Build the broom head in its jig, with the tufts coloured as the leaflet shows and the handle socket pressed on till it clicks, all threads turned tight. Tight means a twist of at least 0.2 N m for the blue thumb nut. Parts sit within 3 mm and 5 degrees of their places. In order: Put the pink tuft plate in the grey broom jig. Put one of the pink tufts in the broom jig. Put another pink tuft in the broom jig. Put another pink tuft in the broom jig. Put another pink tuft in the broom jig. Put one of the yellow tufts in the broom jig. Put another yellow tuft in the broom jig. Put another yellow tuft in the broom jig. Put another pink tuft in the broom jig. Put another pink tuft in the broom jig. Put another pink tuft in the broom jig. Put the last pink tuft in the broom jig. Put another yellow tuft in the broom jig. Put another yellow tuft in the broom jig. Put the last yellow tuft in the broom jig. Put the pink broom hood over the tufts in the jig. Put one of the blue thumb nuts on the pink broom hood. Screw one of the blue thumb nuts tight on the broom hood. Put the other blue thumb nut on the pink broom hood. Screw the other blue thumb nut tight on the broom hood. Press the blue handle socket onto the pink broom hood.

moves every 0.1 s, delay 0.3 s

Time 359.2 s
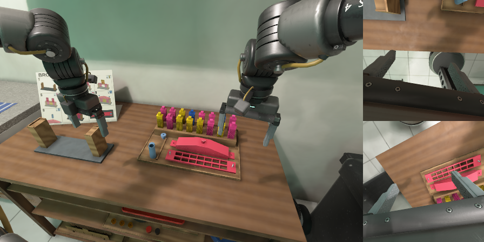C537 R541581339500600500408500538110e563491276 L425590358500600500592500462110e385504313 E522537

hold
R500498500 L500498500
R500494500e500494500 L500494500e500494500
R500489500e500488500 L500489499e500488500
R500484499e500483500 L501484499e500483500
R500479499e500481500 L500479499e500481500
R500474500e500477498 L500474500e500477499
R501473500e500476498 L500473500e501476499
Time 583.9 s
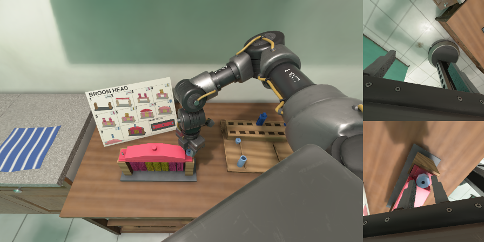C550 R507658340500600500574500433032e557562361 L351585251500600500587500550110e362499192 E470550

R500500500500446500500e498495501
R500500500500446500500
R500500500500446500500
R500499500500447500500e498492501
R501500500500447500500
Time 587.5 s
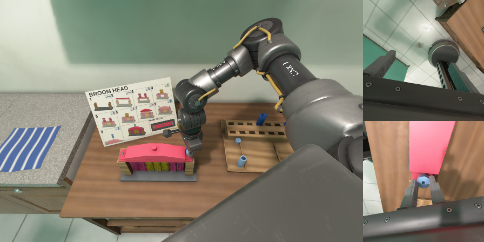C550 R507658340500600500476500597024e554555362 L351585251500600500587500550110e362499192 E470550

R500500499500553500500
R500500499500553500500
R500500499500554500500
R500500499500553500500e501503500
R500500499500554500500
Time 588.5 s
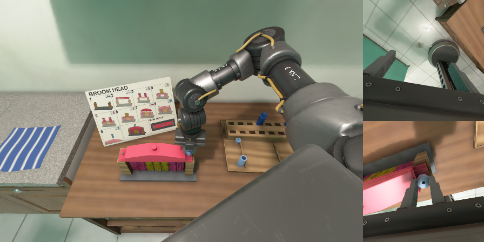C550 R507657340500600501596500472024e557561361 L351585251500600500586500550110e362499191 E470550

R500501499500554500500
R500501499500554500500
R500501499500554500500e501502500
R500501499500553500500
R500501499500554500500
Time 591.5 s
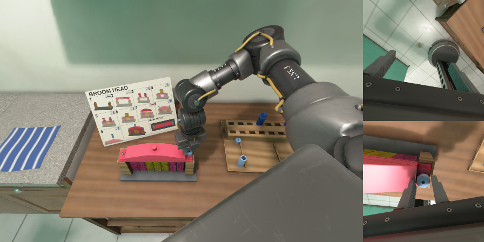C550 R507658340500600500585500553032e555558362 L351585251500600500587500550110e362499192 E470550

R500499500500447500500
R501500500500447500500
R500500500499446500500
R500500500499446500500e499494501
R500500500500450500500
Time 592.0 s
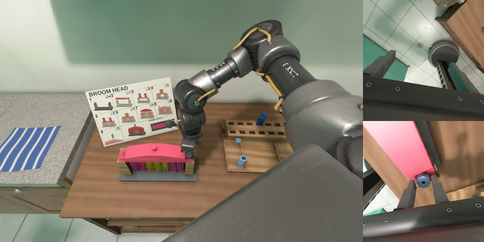C550 R507658340500600501511499599032e554556362 L351585251500600500586500550110e362499192 E470550

R500500500500468500500
hold
R500499500500499500500
hold
hold
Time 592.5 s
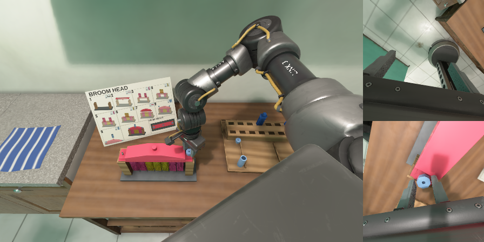C550 R507657340500600500431500572032e553554362 L351585251500600500586500550110e362499191 E470550

R500500500500499500500
R500500500500499500468
hold
hold
hold
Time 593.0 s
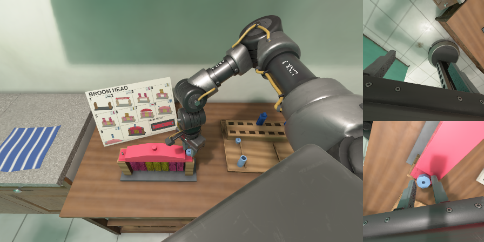C550 R507657340500600500430500571032e553554362 L351585251500600500587500550110e362499191 E470550

R500500500500503500500
R500500500500521500500
R500500500500541500500
R500500500500551500500e503504500
R500500500500552500500
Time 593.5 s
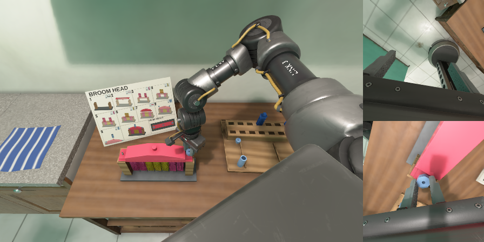C550 R507657340500600500431500572024e553554362 L351585251500600500586500550110e362499192 E470550

R501500500500552500500
R501500500501552500500e502503500
R500500499501552500500
R500500499500552500500
R500501500500551500500
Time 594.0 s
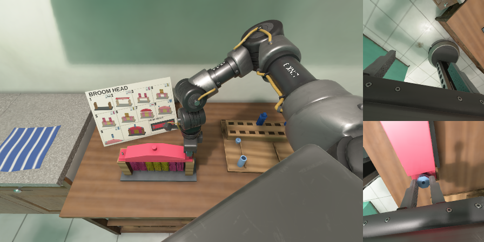C550 R507657340500600500511500599024e555556362 L351585251500600500586500550110e362499191 E470550

R500501499500551500500e501503500
R500500499500553500500
R500500499500552500500
R500500499500552500500
R500500499500552500500e501502500
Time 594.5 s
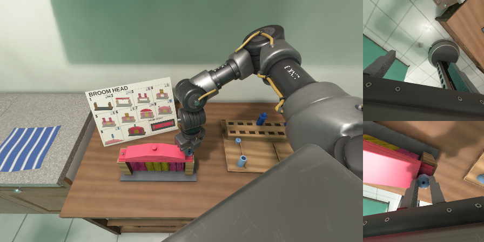C550 R507658340500600500588500547024e556559361 L351585251500600500587500550110e362499191 E470550

R500501499500553500500
R500501499500552500500
R500501499500552500500
R499501499499552500500
R499501499499553500500e501502500
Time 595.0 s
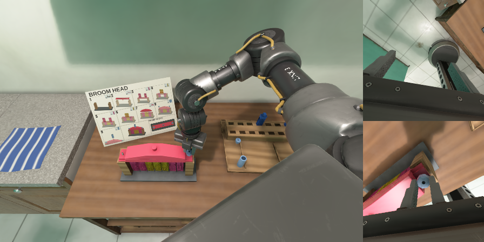C550 R507658340500600500589500453024e557561361 L351585251500600500586500550110e362499191 E470550

R499501499500549500500
R499501499500532500500
hold
hold
hold
